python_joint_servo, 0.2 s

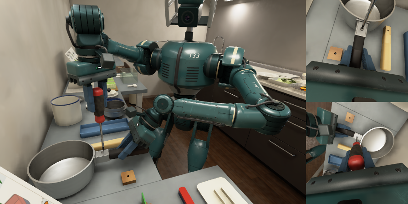R joints 107 13 -89 57 102 -103 145, 558 -80 1084, -1 0 -100, 99 -15 -1, 29. L joints 76 26 -86 104 -130 57 42, 517 -38 909, 49 -46 -74, -68 -73 1, 27. Torso joints 356. Base. Camera 859 244 1280, -82 -41 -40, -47 88 3
right.servo_j([1.864, 0.221, -1.545, 1.002, 1.773, -1.801, 2.527])
right.gripper.move(0.029)
left.servo_j([1.318, 0.451, -1.493, 1.807, -2.263, 0.994, 0.734])
left.gripper.move(0.027)
torso.move(0.356)
base.move(0.000, 0.000, 0.000)

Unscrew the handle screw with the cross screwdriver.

right.servo_j([1.865, 0.220, -1.546, 1.007, 1.771, -1.802, 2.654])
right.gripper.move(0.001)
left.gripper.move(0.000)
